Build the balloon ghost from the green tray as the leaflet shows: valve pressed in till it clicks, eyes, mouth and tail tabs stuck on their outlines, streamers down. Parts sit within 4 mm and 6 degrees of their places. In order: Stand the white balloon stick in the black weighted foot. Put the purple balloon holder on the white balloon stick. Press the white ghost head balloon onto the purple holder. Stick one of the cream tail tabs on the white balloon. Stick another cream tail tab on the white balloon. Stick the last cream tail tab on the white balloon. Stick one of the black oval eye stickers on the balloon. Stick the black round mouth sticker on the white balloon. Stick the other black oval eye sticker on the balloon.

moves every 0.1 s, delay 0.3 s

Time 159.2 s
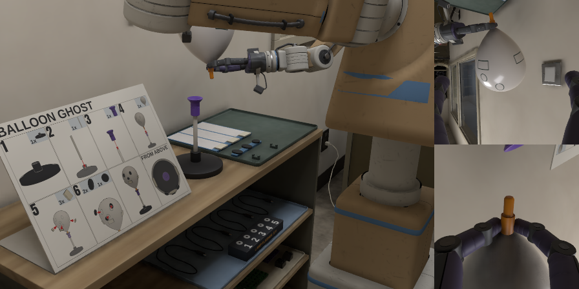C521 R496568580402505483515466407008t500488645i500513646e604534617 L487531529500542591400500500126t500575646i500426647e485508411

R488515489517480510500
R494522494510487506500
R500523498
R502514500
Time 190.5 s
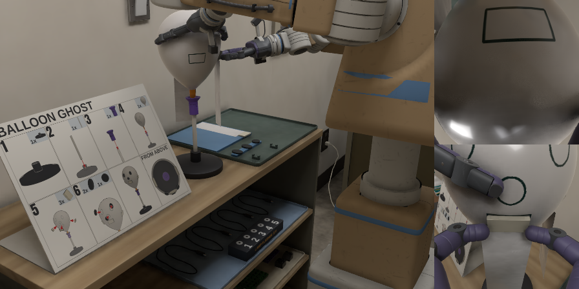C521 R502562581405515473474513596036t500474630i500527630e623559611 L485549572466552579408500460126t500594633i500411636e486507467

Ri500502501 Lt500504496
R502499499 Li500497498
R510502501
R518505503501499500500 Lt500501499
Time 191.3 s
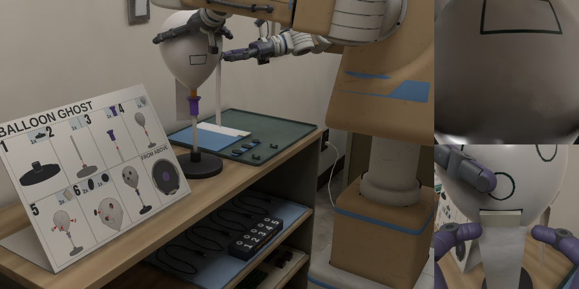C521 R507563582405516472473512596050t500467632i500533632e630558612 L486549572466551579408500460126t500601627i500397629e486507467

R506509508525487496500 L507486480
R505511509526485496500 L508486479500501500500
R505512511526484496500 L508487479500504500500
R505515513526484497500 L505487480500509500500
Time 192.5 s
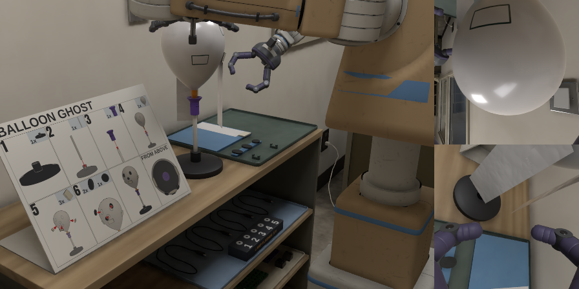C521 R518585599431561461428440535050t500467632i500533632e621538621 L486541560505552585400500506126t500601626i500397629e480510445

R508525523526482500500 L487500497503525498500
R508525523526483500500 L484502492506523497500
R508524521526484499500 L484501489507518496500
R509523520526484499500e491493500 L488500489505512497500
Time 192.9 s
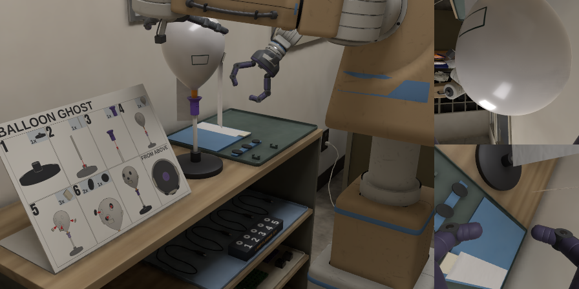C521 R522598610441575470425435485050t500467632i500533632e617535621 L481542560541550576412501547126t500601626i500397629e482507455

R509521519527484498500e492496499 L495500492503506498500
R509519518527486496500e492498498 L501499496
R509518514527488494500
R508515512528489493500 L502499498500500500500
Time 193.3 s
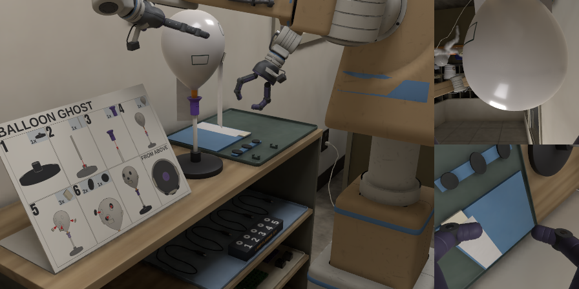C521 R525608619447583485432447449050t500467632i500533632e615533621 L475543557557543570422500563126t500601626i500397629e486508467

R505512508528491492500
R502511505525494492500 L502499498
R498514503516497494500
R495517503507499497500
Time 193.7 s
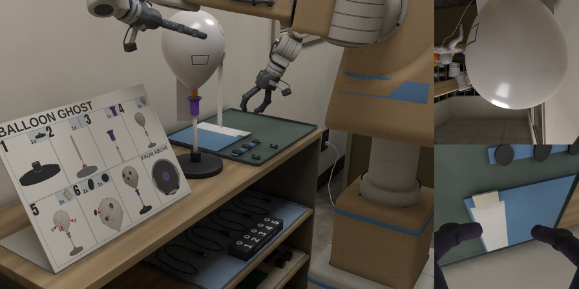C521 R528616627455589511441480422050t500467632i500533632e610533620 L475543557558542570423500564126t500601626i500397629e486508467

R496512502
hold
hold
hold
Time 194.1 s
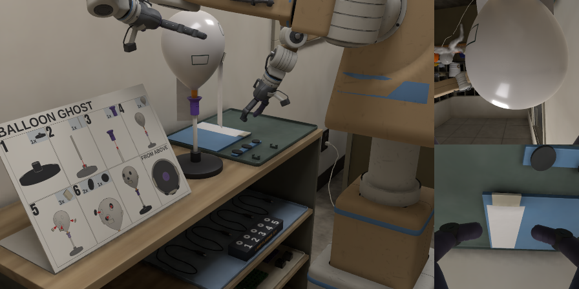C521 R527623629461588527444500417050t500467632i500533632e604536617 L475543557558542570423500564126t500601626i500397629e486508467

hold
hold
L503499496
hold
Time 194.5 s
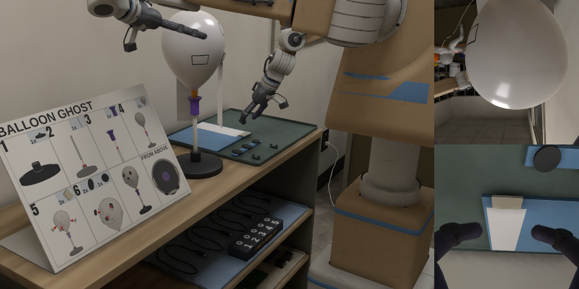C521 R527623629461588527444500417050t500467632i500533632e604536617 L475543557558542570423500564126t500601626i500397629e486508467

hold
hold
R499505501t500500499i500499499 L506499509498500502500
R496512503500501500500 L510500521496500503500
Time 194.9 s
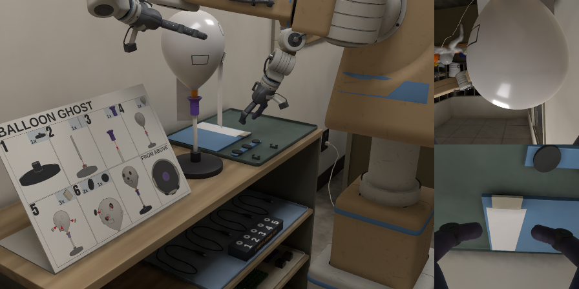C521 R527623629461588527444500417050t500467632i500533632e604536617 L475543556558542570423500564126t500601626i500397629e485508466

R495516504 L514503527495499504500
R495516504 L517505527495499504500
R497514502 L519507522
R498511501 L520510515
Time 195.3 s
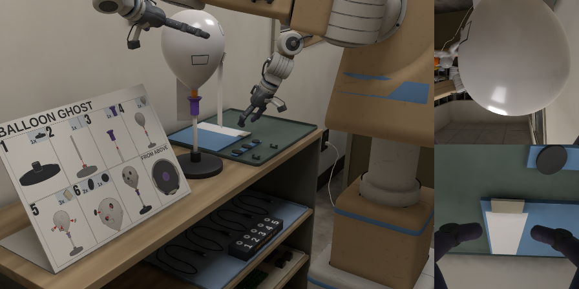C521 R525629631462588527443500418049t500467631i500532631e602539615 L479544566556549567423500564126t500601626i500397629e490507475

R498508499 L519509506500499501500
R499506498 L517507501
L511503498
hold
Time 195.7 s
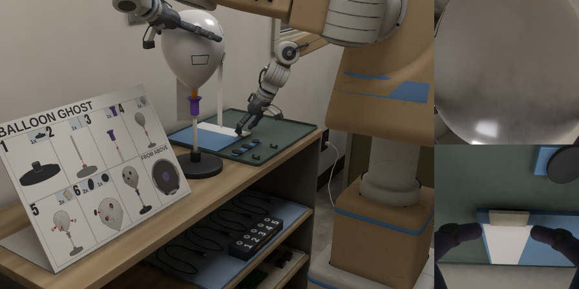C521 R524634632461588527443500418049t500467631i500532631e599542612 L486548572555551567423500563126t500601626i500397629e493508479

hold
hold
Rt500504499i500495499 Lt500492507i500510505
Lt500488510i500514508
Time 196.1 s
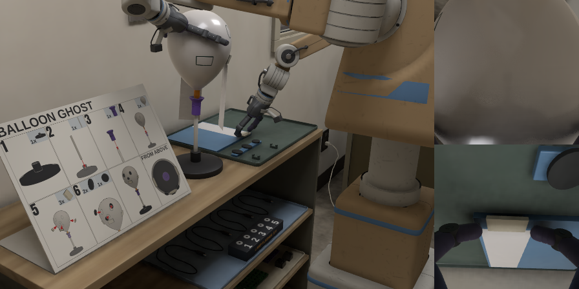C521 R524635632461588527443500418049t500467631i500532631e599543612 L488549572554551567422500563126t500601626i500397629e491508478

Lt500488510
Rt500506500i500495500 Lt500499501i500504503
Rt500507500i500495500 L503499497t500499500i500504503
Ri500495500 Li500506504
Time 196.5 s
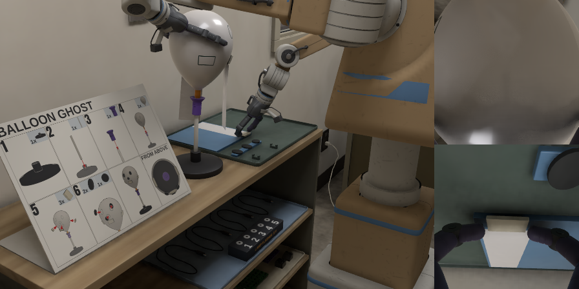C521 R524635632461588527443500418041t500471630i500528630e599543612 L488549572554551567422500563126t500592635i500408635e491508478

Rt500499499i500498499 Lt500496502i500507503
R501499499t500502498i500494497 Lt500495504i500508504
Rt500504498i500490496
Rt500506498i500489496 Lt500496503
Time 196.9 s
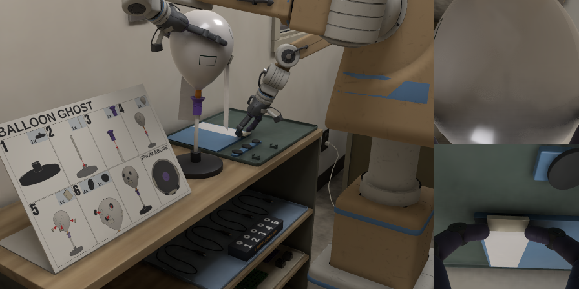C521 R524635632461588527443500418036t500474630i500526631e599543612 L488549572554551567422500563126t500591634i500410636e491508477

Rt500507498
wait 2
R499486500t500507497
R497471501
R495454502
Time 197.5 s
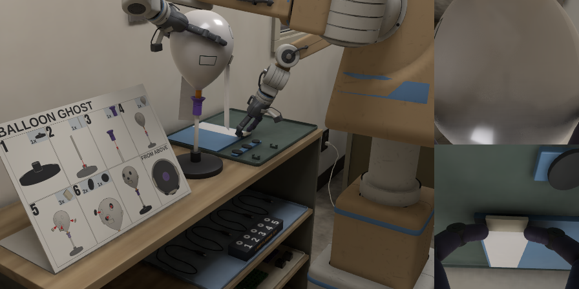C521 R524635632461588527443500418035t500474630i500525631e599543612 L488549572554551567422500563126t500591635i500409636e491508477

R495442504e498467509
R493436504e494463506
R492434505498501500500 Lt500498501i500508504
R493441506494504503500 L502500498500495500500
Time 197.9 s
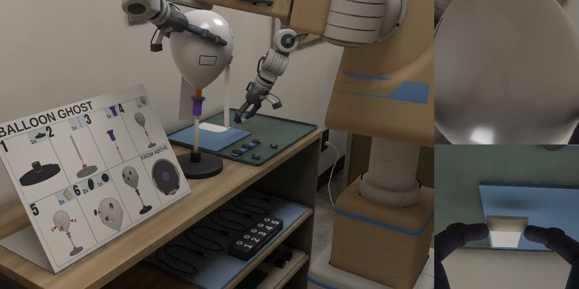C521 R522618633461588527443500418035t500474630i500525631e600533616 L488549572554551567422500563126t500591635i500409635e491508477

R494450508488508508500 L502500498500490500500
R494468510482512512500 L502500497500485500500
R495486511478515513500 L501499498500483500500
R495495509476516513500 L501499498500483500500
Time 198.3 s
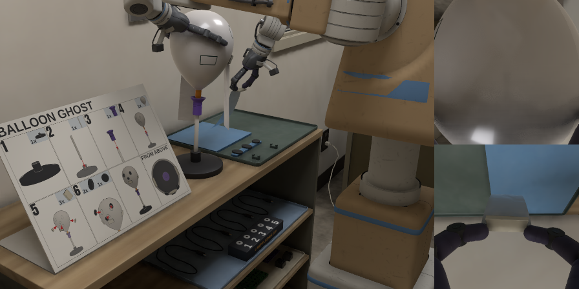C521 R519594636457588522439489422035t500474630i500525631e602521619 L488549572549551570418500557126t500591635i500410636e488509473

R495495508476515512500 L501499499500483500500
R495495506475516511500 L501499499501482500500
R495494503474516510500 L501499499501482499500
R495494499474516509500 L501499498500482499500
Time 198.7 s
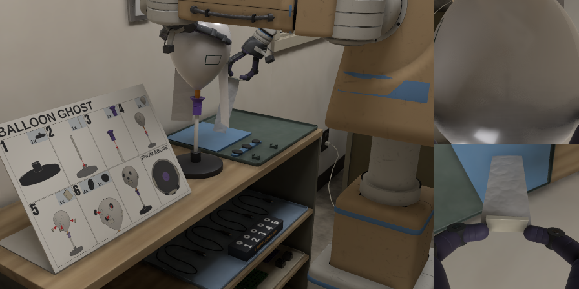C521 R516590641444583504428454447035t500474630i500525631e606524620 L488549572530552580406500535126t500591634i500410636e483514461

R496493495474515508500 L501499498500482500500
R497493490473515506500 L501499499500483500500
R498492486473515505500 L501499499500483500500
R498490481472515505500 L501499499500482500500
